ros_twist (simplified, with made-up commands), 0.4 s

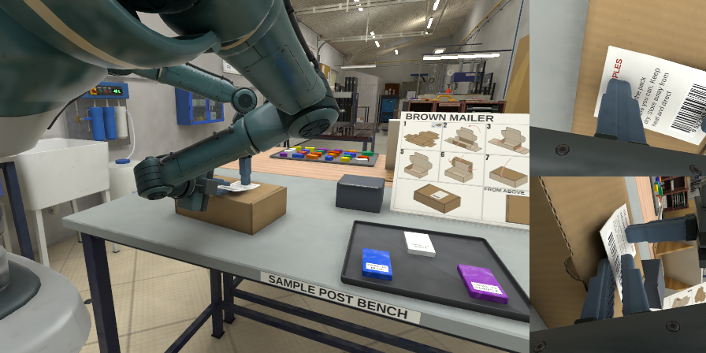R 466 11 951, 95 -8 -31, 31 -4 95, 9. L 559 3 947, 3 0 -100, -100 8 -3, 0. Base. Camera -108 -389 1157, 87 43 -25, 45 -89 0

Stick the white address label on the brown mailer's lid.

right_twist: {linear: {x: -0.061, y: -0.021, z: 0.027}, angular: {x: 0.01, y: 0.01, z: 0.05}}
right_gripper: {position: 0.020}
left_twist: {linear: {x: -0.001, y: 0.000, z: 0.018}, angular: {x: 0.00, y: 0.00, z: 0.00}}
left_gripper: {position: 0.000}
cmd_vel: {linear: {x: 0.000, y: 0.000}, angular: {z: 0.000}}
